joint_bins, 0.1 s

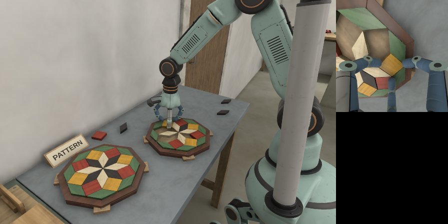R joints -19 17 114 -5 38 65, 392 142 30, 1 0 -100, 74 -67 0, 50, tips 0 -33 136, 29 16 134, -29 16 135. Torso joints 216. Base. Camera -164 699 525, 62 -61 -49, -69 -72 3

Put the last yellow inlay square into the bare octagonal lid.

130 127 125 129 131 123 93 128 128 128 128 128 129 128 128 128 128 128 128 128
